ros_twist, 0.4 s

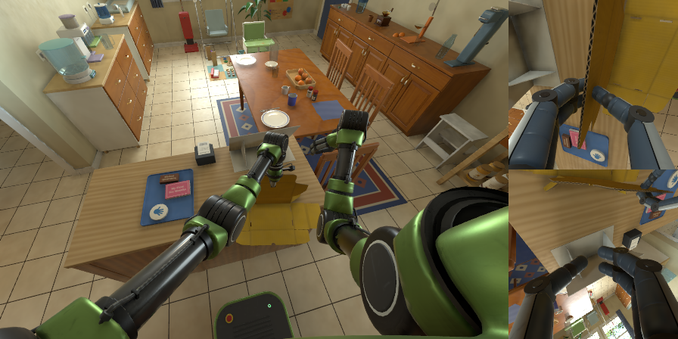R 604 -424 1201, 37 42 -83, -1 89 45, 12, tips 0 -16 146, 12 14 147, -12 14 147. L 582 -221 1094, 33 -6 -94, -93 16 -33, 0, tips 0 5 144, 12 -8 146, -12 -9 146. Base. Head -14 52. Camera 108 -22 1824, 59 -15 -79, -25 -97 0

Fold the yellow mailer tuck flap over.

right_twist: {linear: {x: 0.000, y: 0.000, z: 0.000}, angular: {x: 0.00, y: 0.00, z: 0.00}}
right_gripper: {position: 0.012}
right_thumb: {thumb_x: 0.000, thumb_y: 0.000, thumb_z: 0.000}
right_index: {index_x: 0.000, index_y: 0.000, index_z: 0.000}
right_middle: {middle_x: 0.000, middle_y: 0.000, middle_z: 0.000}
left_twist: {linear: {x: 0.001, y: 0.008, z: -0.005}, angular: {x: 0.01, y: 0.01, z: 0.30}}
left_gripper: {position: 0.000}
left_thumb: {thumb_x: 0.000, thumb_y: 0.000, thumb_z: 0.000}
left_index: {index_x: 0.000, index_y: 0.000, index_z: 0.000}
left_middle: {middle_x: 0.000, middle_y: 0.000, middle_z: 0.000}
cmd_vel: {linear: {x: 0.000, y: 0.000}, angular: {z: 0.000}}
head: {pan: 0.00, tilt: 0.00}
